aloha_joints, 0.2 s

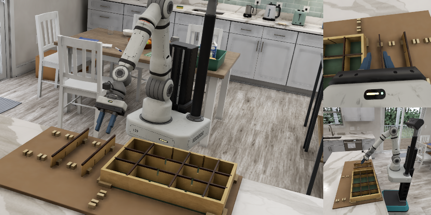R joints -3 6 133 77 6 97, 548 45 160, 62 13 -77, 19 -98 -1, 34. Torso joints 539. Base. Camera 1666 880 835, -82 -44 -38, -50 86 11
[-0.047, 0.106, 2.329, 1.342, 0.100, 1.692, 0.31, 0.539, 0.000, 0.000, 0.000]

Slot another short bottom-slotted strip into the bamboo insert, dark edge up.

[0.102, 0.132, 2.306, 1.473, 0.195, 1.446, 0.31, 0.539, 0.000, 0.000, 0.000]
